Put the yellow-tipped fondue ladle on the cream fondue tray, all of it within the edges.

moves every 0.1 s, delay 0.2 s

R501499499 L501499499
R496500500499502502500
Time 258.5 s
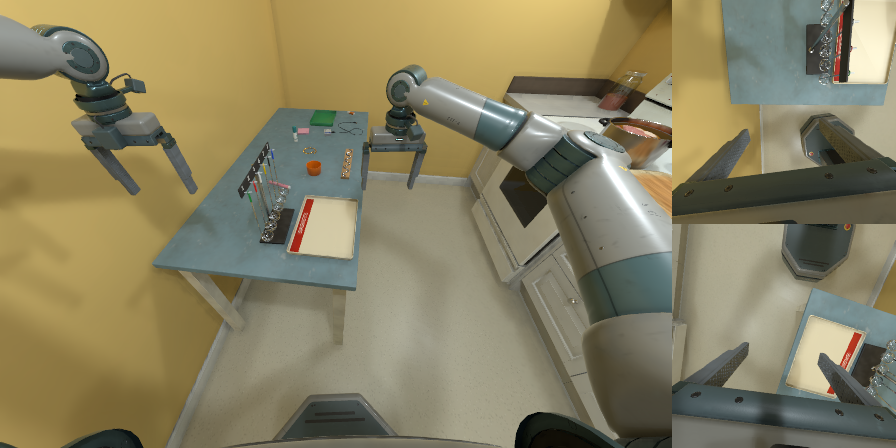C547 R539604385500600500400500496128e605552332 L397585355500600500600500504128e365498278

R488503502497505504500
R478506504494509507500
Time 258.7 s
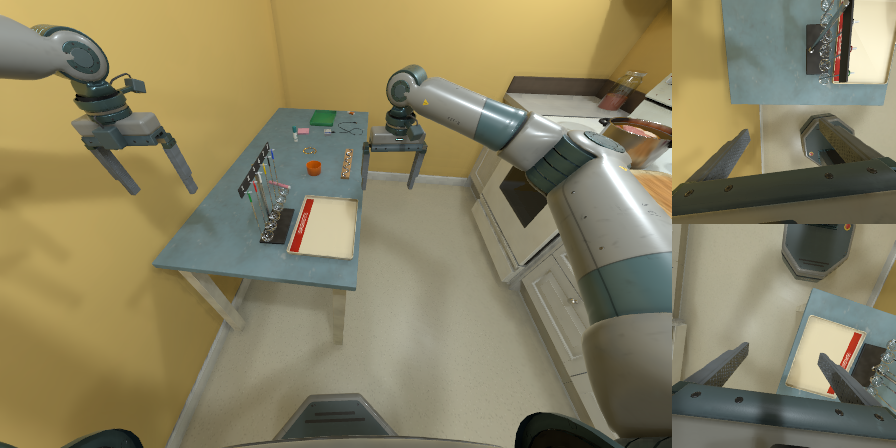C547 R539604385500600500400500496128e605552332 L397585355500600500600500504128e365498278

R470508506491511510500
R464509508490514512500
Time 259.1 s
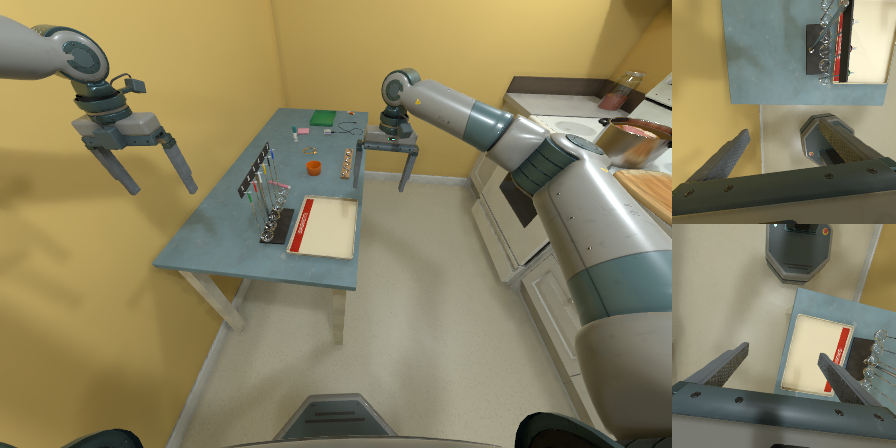C547 R532606387491599492401492507128e600555334 L397585355500600500600500504128e365498278

R460509509489516514500
R460508510490516514500
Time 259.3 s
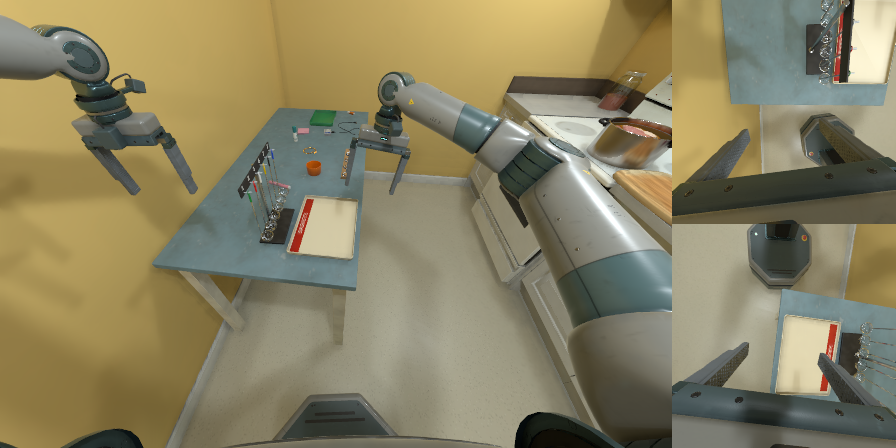C547 R525607388483598487402485516128e596557336 L397585355500600500600500504128e365498278

R460508510489516514500
R460508510489516514500
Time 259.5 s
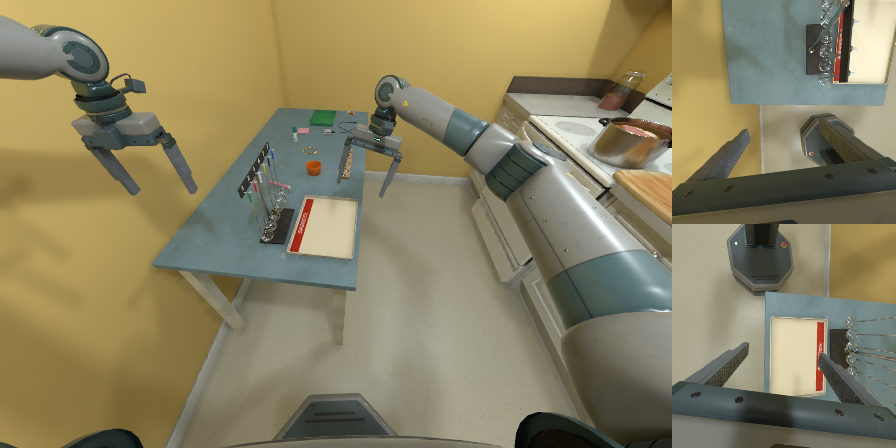C547 R518609390474595482406479527128e591559337 L397585355500600500600500504128e365498278

R460508510489516514484
R461508510489516514500
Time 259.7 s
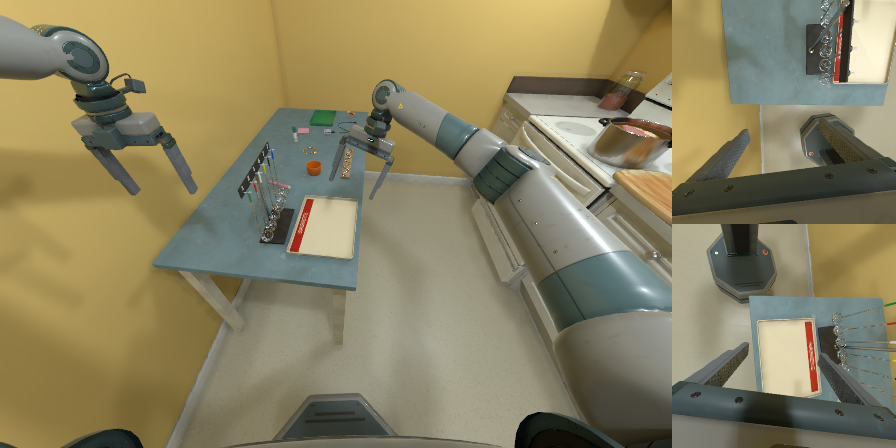C547 R511610392465591479411474537128e586562338 L397585355500600500600500504128e365498278

R462507510490517514481
R463507510489517514500
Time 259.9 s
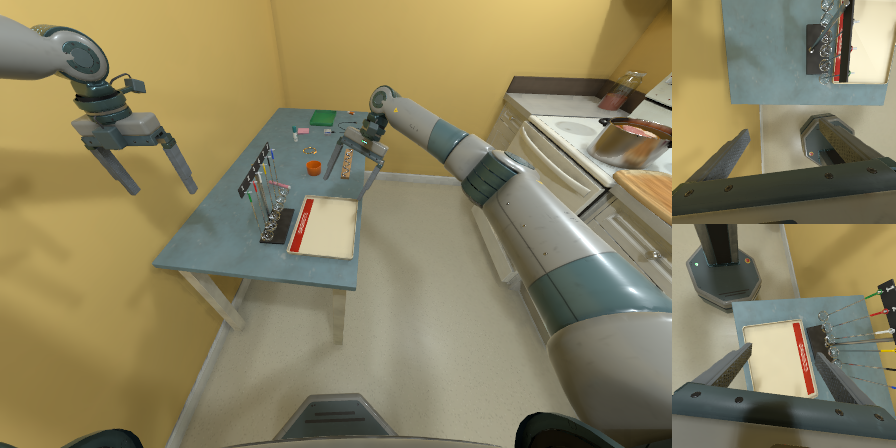C547 R504612394456587477417470547112e582565338 L397585355500600500600500504128e365498278

R463505510489517514485
R464505510489516514500
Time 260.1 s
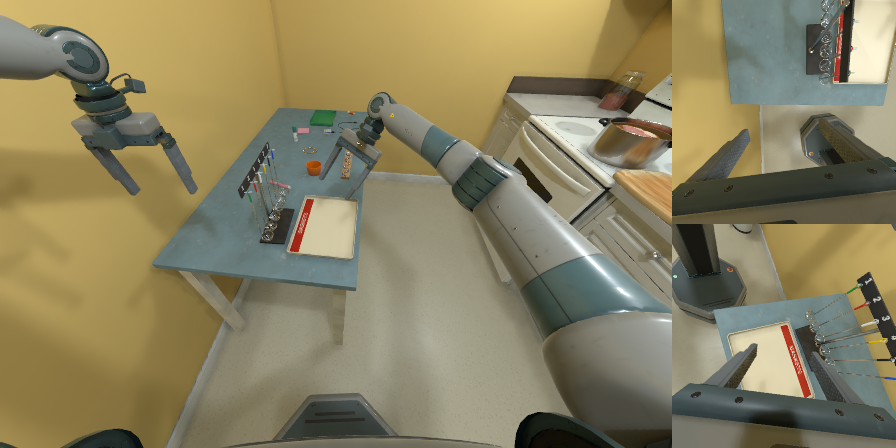C547 R498613396447581476424467556098e578568338 L397585355500600500600500504128e365498278

R464504510489516514485
R465505510489516515500
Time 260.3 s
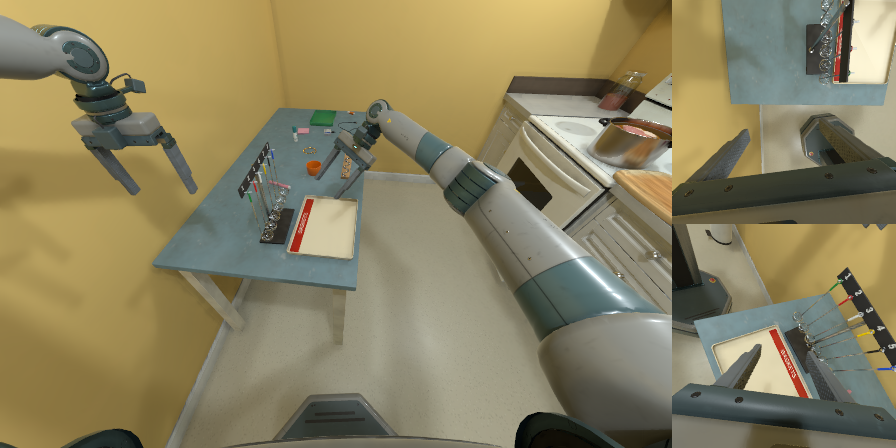C547 R491614397438575476433466566083e575571338 L397585355500600500600500504128e365498278

R466504510489516515486
R468504510489517514500
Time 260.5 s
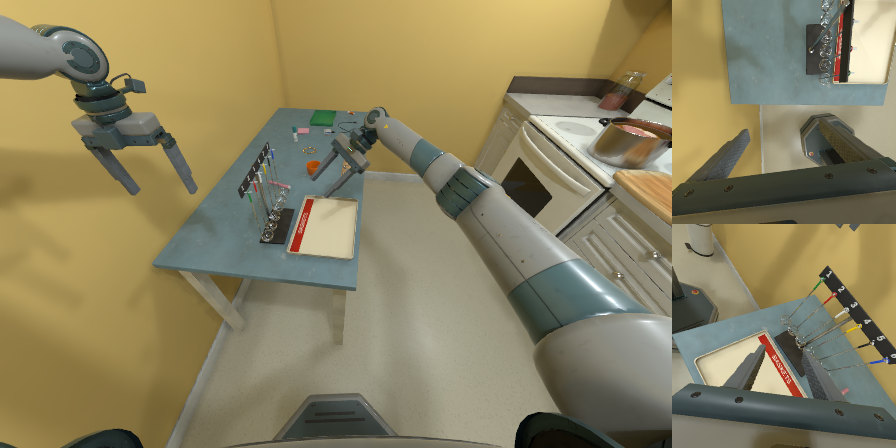C547 R485615399431568477442466574068e571574338 L397585355500600500600500504128e365498278

R469502510489517514485
R470503510489517514500
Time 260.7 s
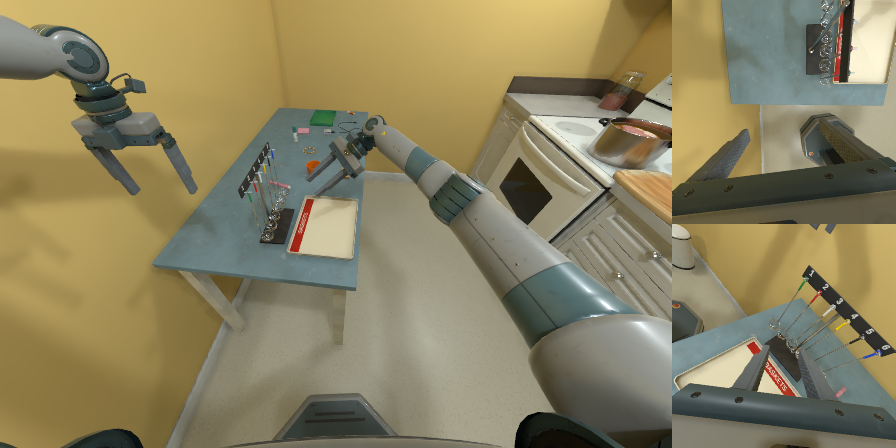C547 R481616401425562479449466579054e569577338 L398585355500600500600500504128e365498278

R471502510489517514487
R471502509489516514500
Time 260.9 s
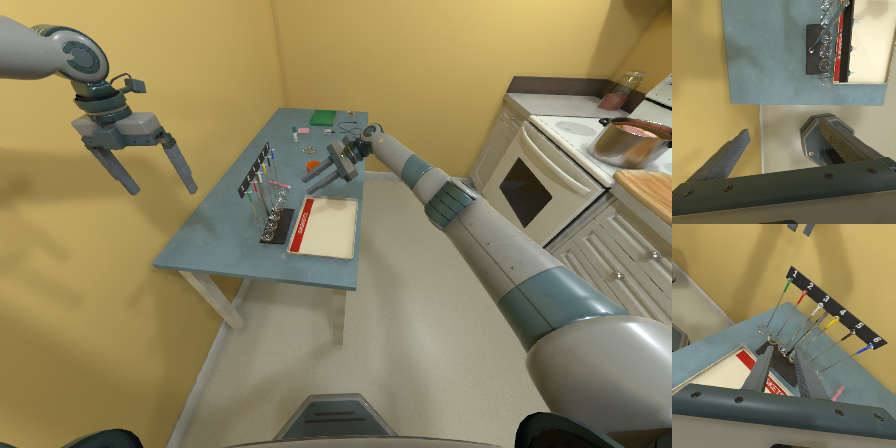C547 R475617403418555482460468586039e567581337 L398585355500600500600500504128e365498278

R473501509489516514500
R474500509489516515500
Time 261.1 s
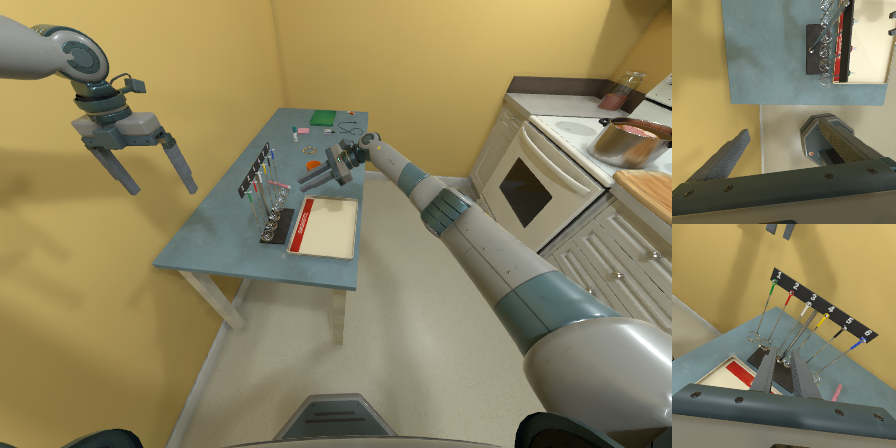C547 R469618405412545488474472592026e565585336 L398585355500600500600500504128e365498278

R476499509489517515500
R478500508489517514500
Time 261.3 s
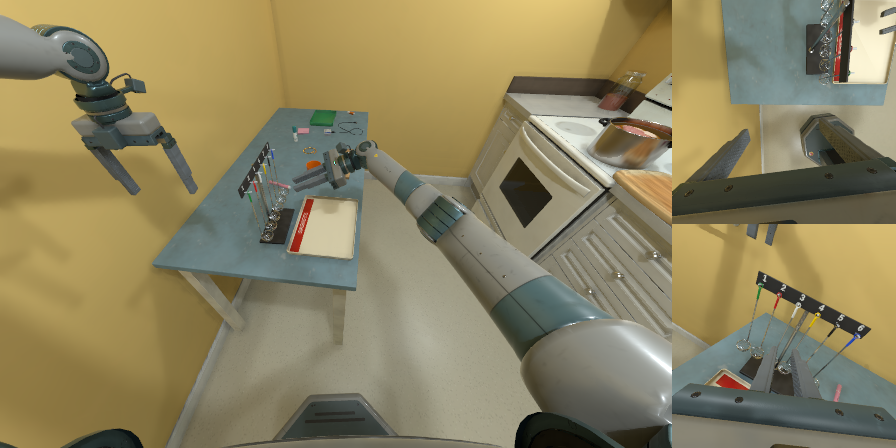C547 R465618406408540492481476595026e564589334 L398585355500600500600500504128e365498278

R479499507489516514500
R482499506490515513500
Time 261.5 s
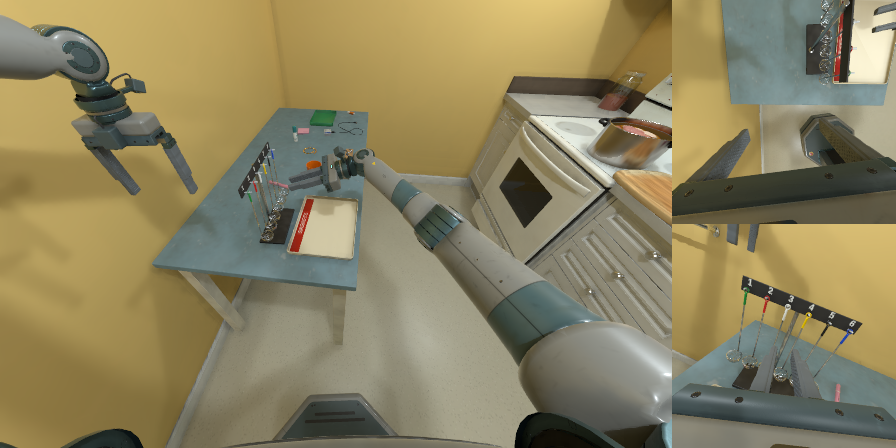C547 R460618408404529501495483598026e563594332 L398585355500600500600500504128e365498278

R485498506491513512500
R489498504492511509500
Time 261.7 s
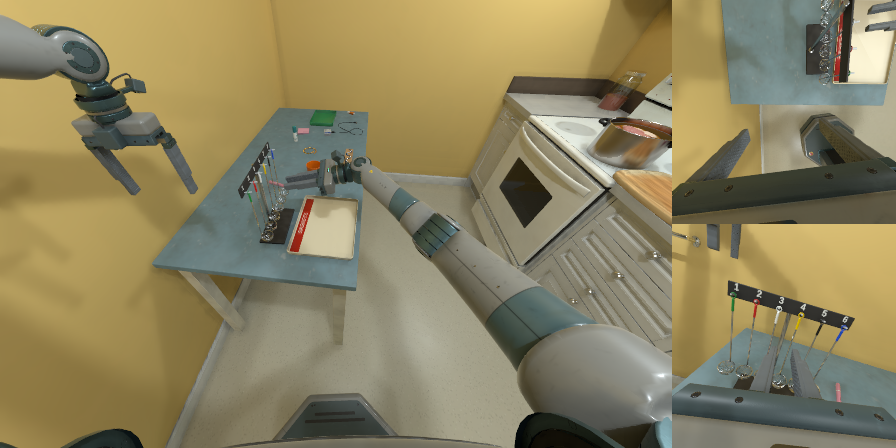C547 R456618410403522508505489599026e563599330 L398585355500600500600500504128e365498278

R493498503494509507500
R497498501496506505500
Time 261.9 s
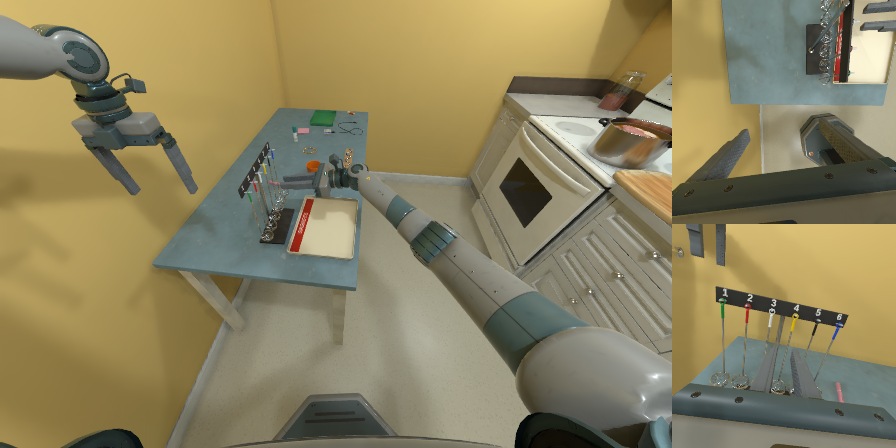C547 R453618411402517514513495599026e562603328 L398585355500600500600500504128e365498278

hold
hold
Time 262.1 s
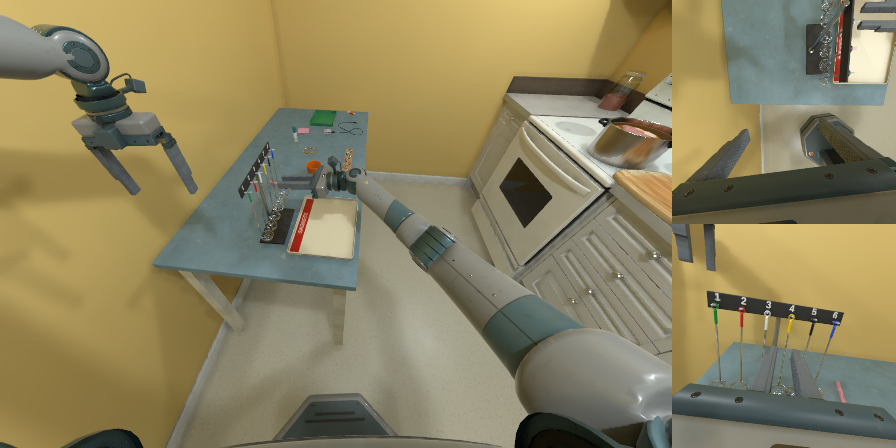C547 R452618412403514518518499598026e562606326 L398585355500600500600500504128e365498278

R501499499
hold
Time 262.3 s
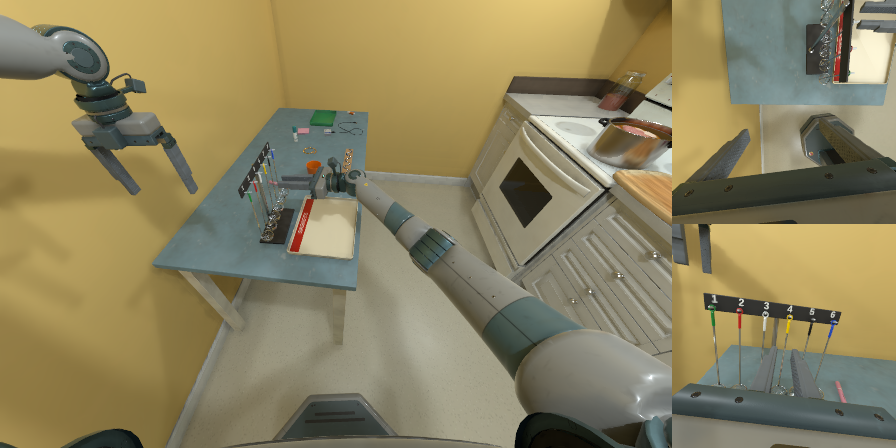C547 R452618412403512519520501598026e562607326 L398585355500600500600500504128e365498278

hold
R493498500501500500493
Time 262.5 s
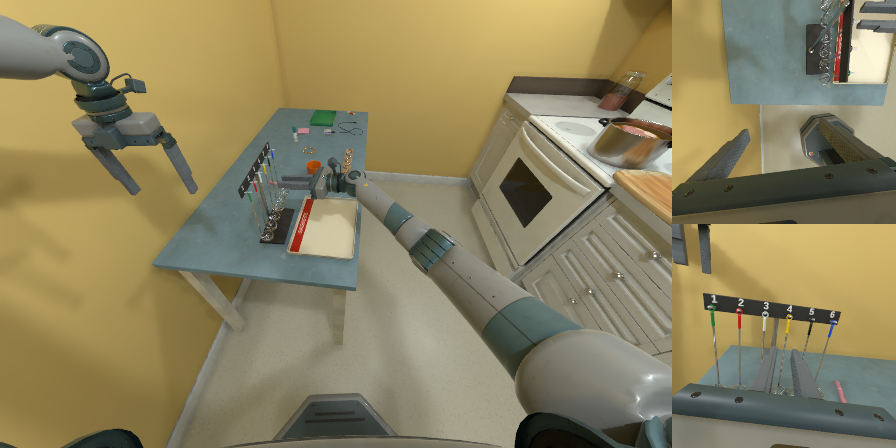C547 R452618412403512520520501598026e562607325 L398585355500600500600500504128e365498278

R486497502
R478497503500501500500
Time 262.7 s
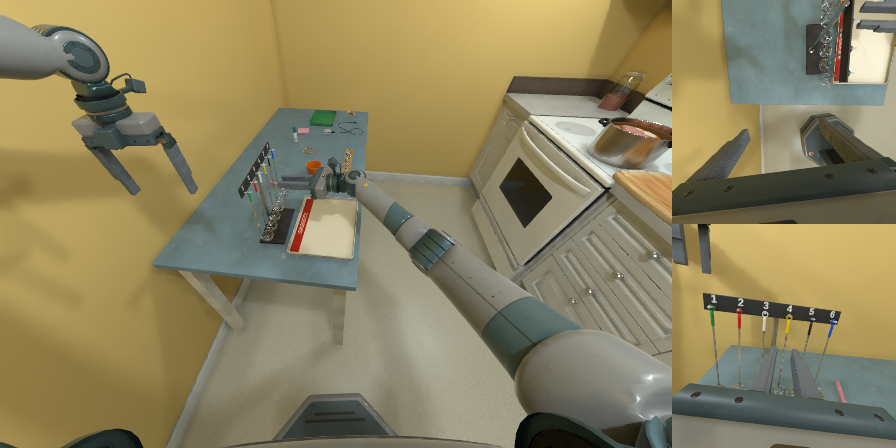C547 R452618412403512520520501598026e562607325 L398585355500600500600500504128e365498278

R474498504
R474499505
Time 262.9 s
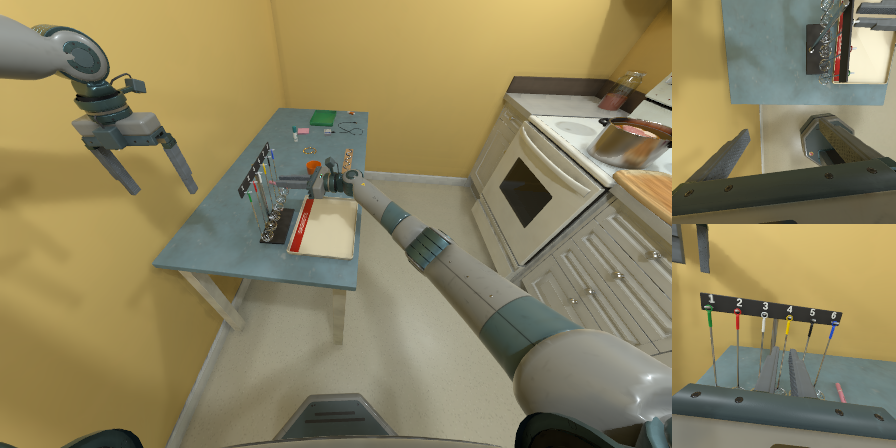C547 R449618413403512520520500598019e559607326 L398585355500600500600500504128e365498278

R477500504
R482500503
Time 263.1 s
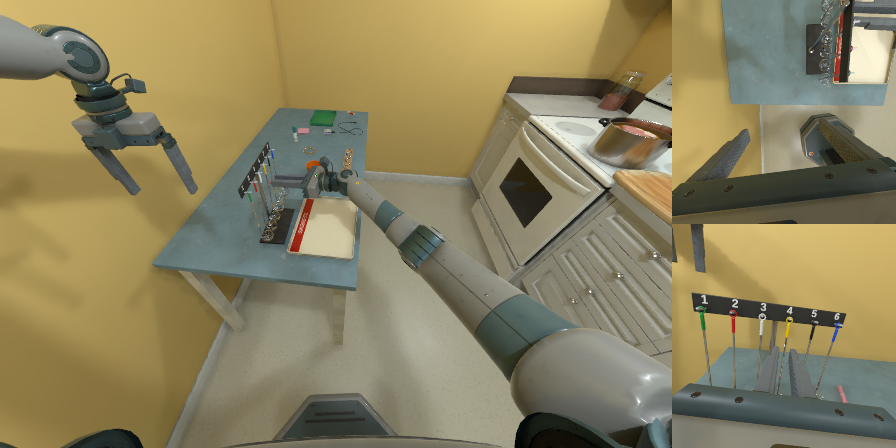C547 R444618414403512520520501598019e555605326 L398585355500600500600500504128e365498278

R487500501
R491499501
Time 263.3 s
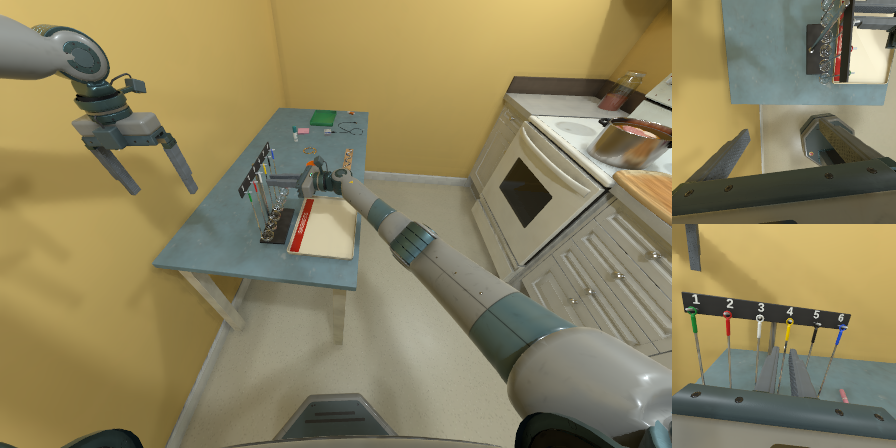C547 R440619415403512520520501598019e550603327 L398585355500600500600500504128e365498278

hold
R498499499
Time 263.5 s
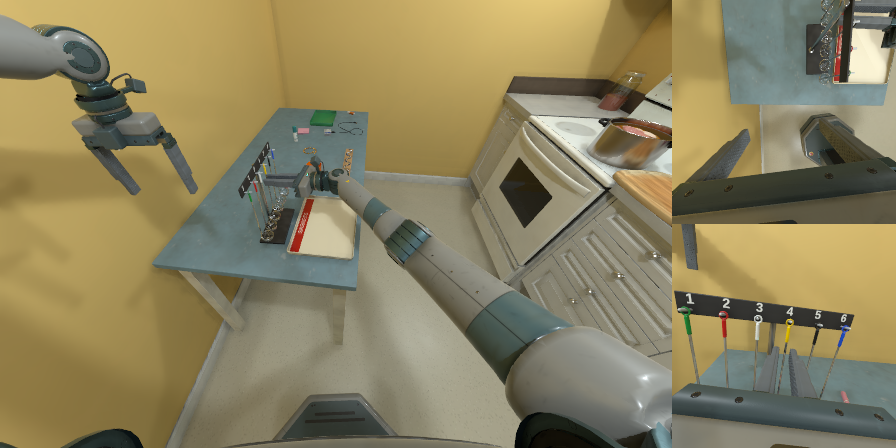C547 R438619415403512520520501598019e546602327 L398585355500600500600500504128e365498278

hold
hold
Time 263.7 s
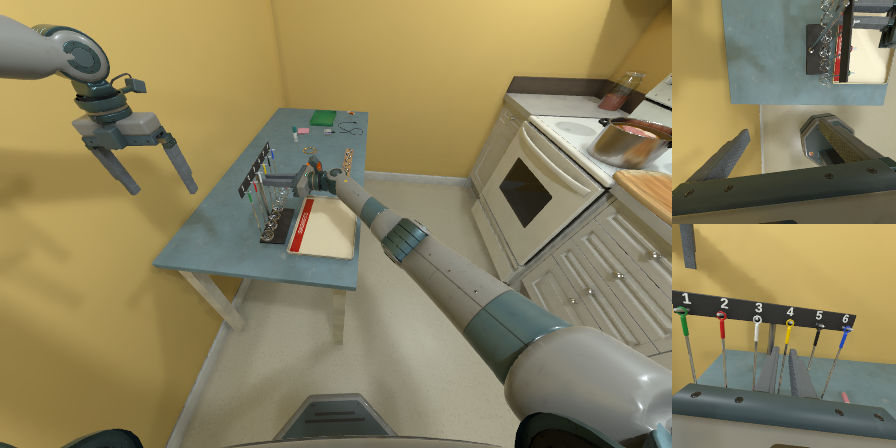C547 R437619415403512520520501598019e544601327 L398585355500600500600500504128e365498278

R501498498500500500482
hold
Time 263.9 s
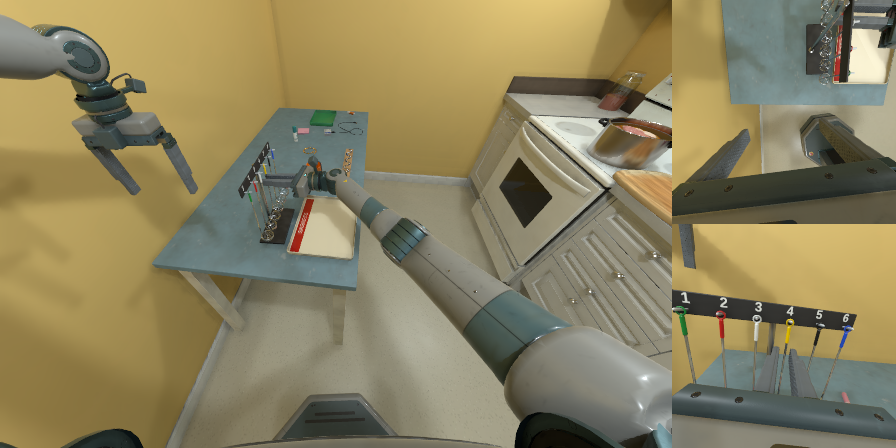C547 R437619415403512520521501598019e544601327 L398585355500600500600500504128e365498278

hold
hold
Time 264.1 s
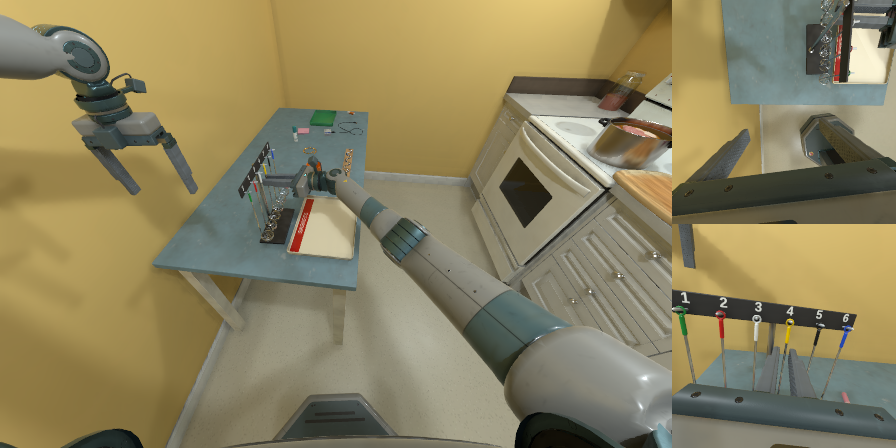C547 R436619415403512520521501598017e544600327 L398585355500600500600500504128e365498278

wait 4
R502497497
R503496496
hold
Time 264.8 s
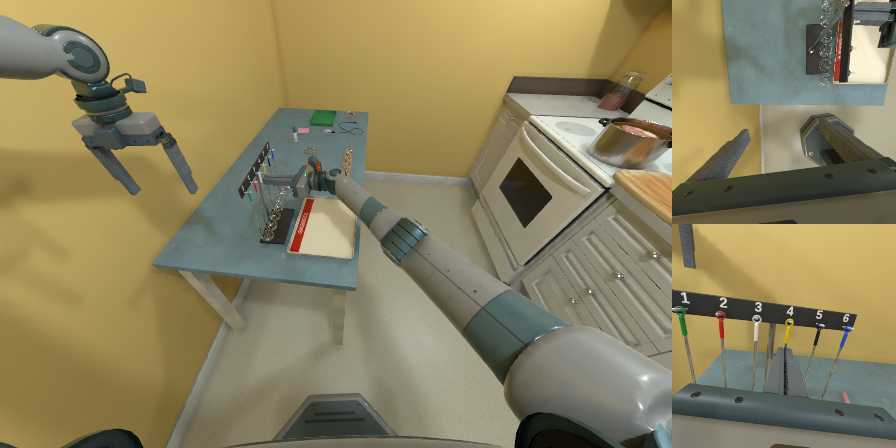C547 R436619415403512520520501598003e544600327 L398585355500600500600500504128e365498278

hold
hold
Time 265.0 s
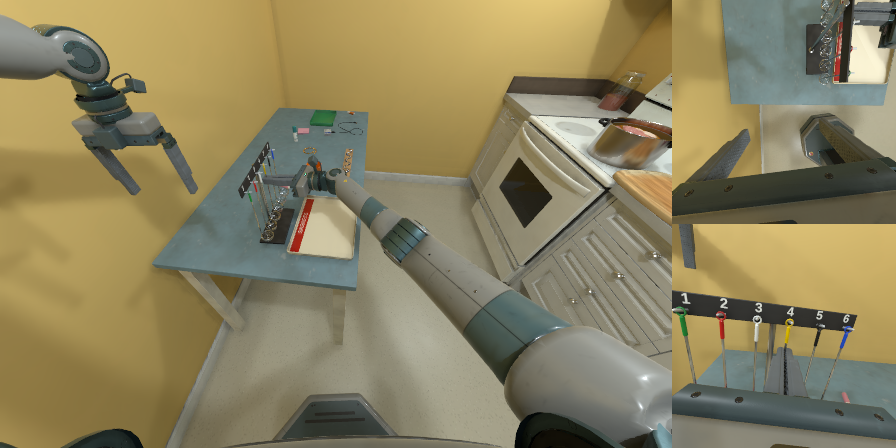C547 R436619415403512520520501598003e544601327 L398585355500600500600500504128e365498278

hold
R502497498
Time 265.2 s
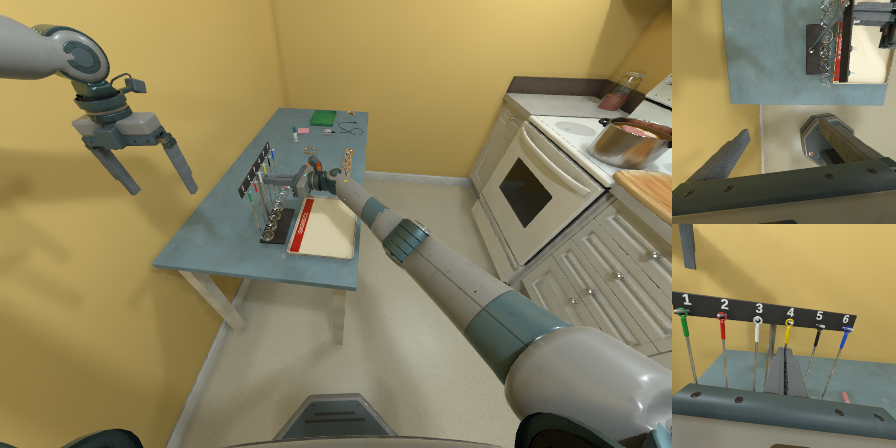C547 R437619415403513520521501598003e545601327 L398585355500600500600500504128e365498278

R503497498
R508496498
R513496497
R518496497
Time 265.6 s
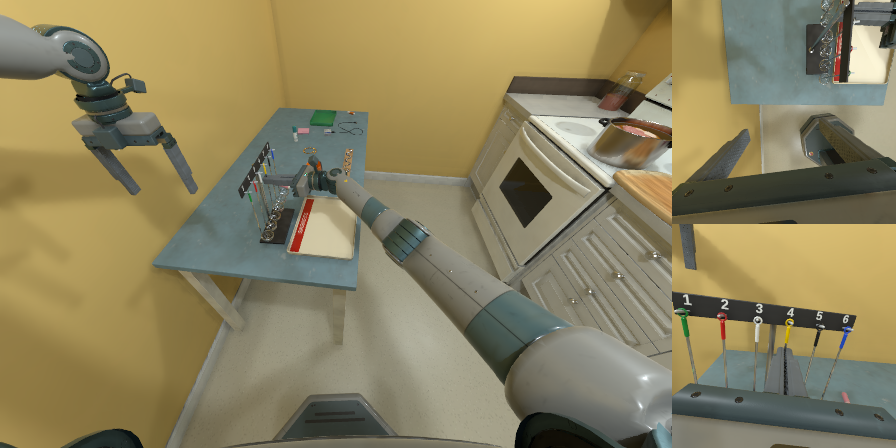C547 R437618415403513520521501598003e545601327 L398585355500600500600500504128e365498278

R521496496501500500500
R524497496502499498500
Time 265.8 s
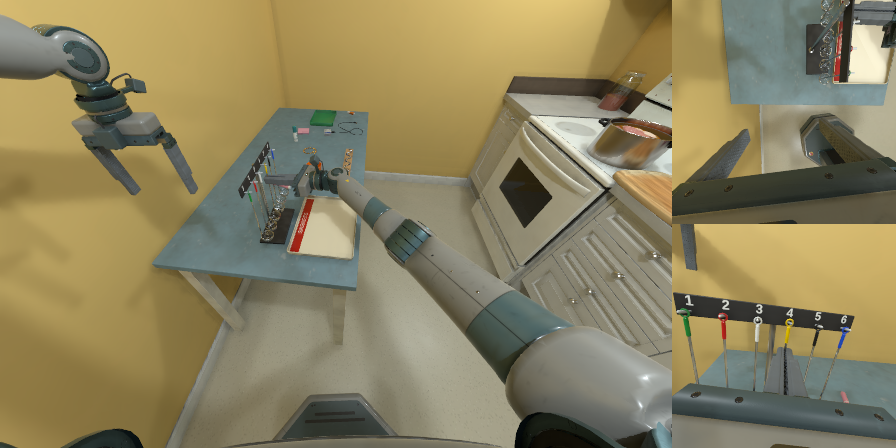C547 R438618415403513520521501598003e547602327 L398585355500600500600500504128e365498278

R525498494503497496500
R525500493504494492500
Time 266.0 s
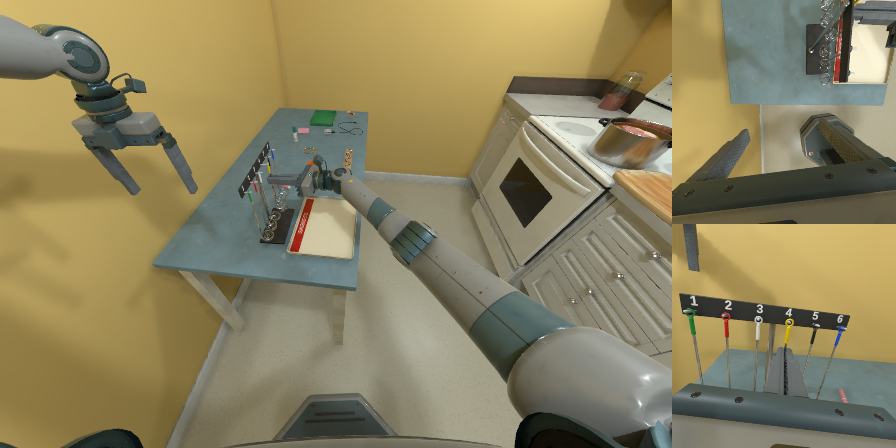C547 R442618415403513521521501598003e551603327 L398585355500600500600500504128e365498278

R524501492506491488500
R524502491507489484500
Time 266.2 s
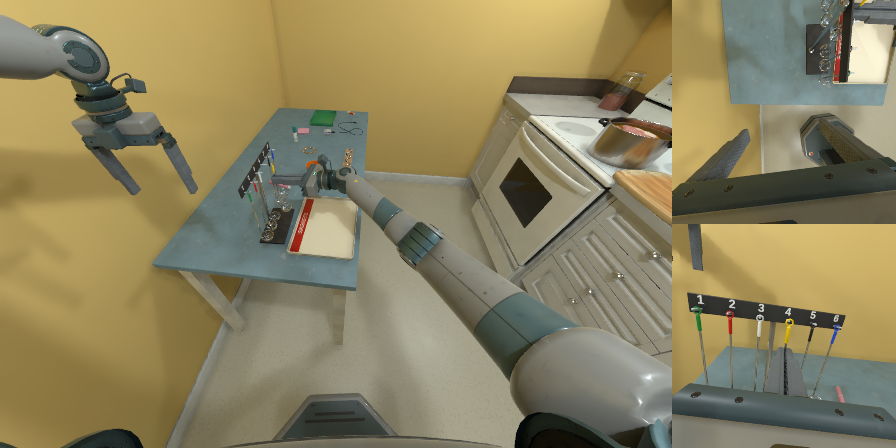C547 R445618414403514520520499598003e555604327 L398585355500600500600500504128e365498278

R524505490508488482500
R524505490508487481500
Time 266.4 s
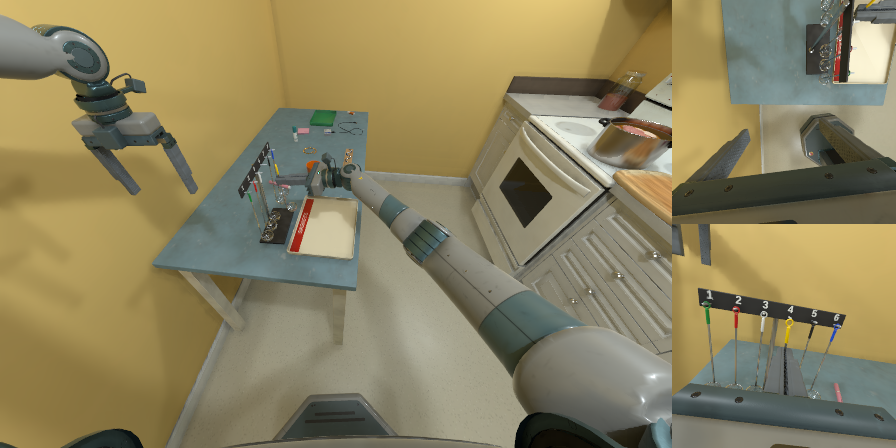C547 R449618413403519516515495599003e558602329 L398585355500600500600500504128e365498278

R525507490509487481500
R524508489509487481500
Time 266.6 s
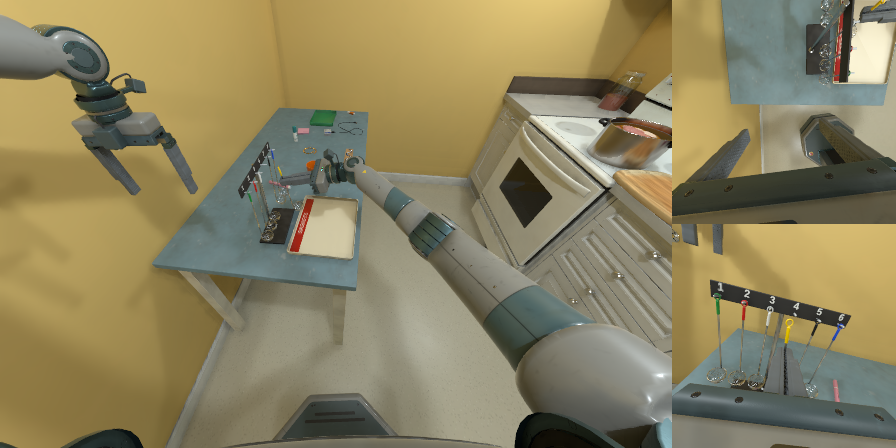C547 R452619412404526512510490599003e561597331 L398585355500600500600500504128e365498278

R524510489509488481500
R523510489508488482500
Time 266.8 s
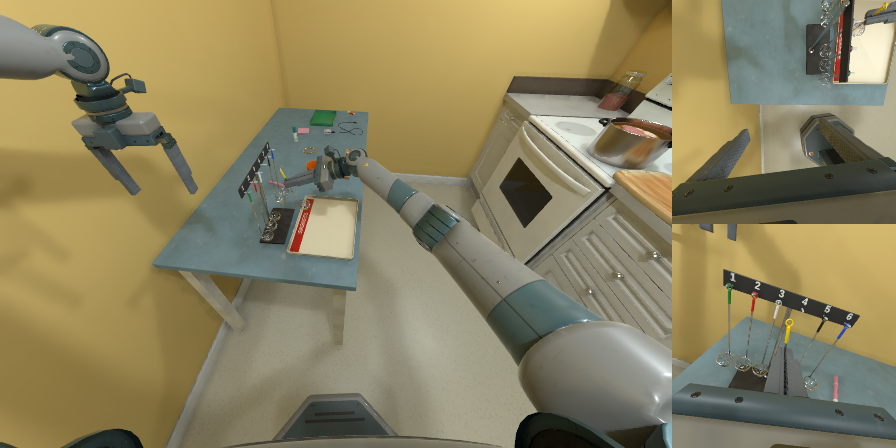C547 R457620411408538505499483599003e563593333 L398585355500600500600500504128e365498278

R523511489508488482500
R522511489508487481500
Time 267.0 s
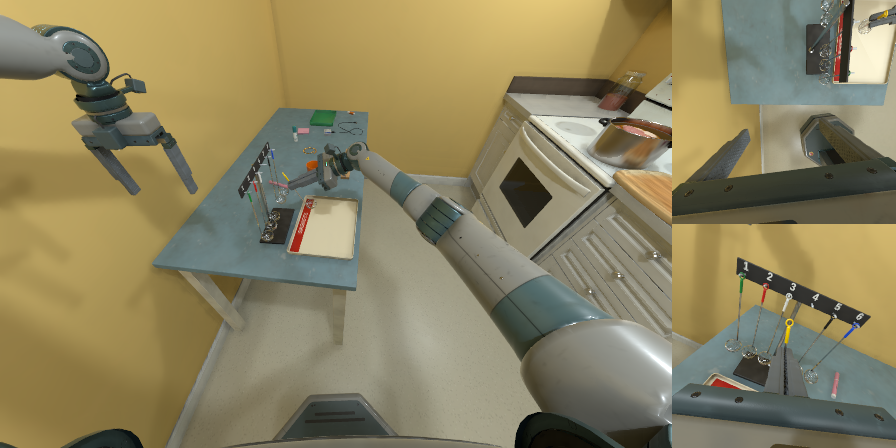C547 R460622409412548501490479597003e564589334 L398585355500600500600500504128e365498278

R521512489509488481500
R520514489509488481500
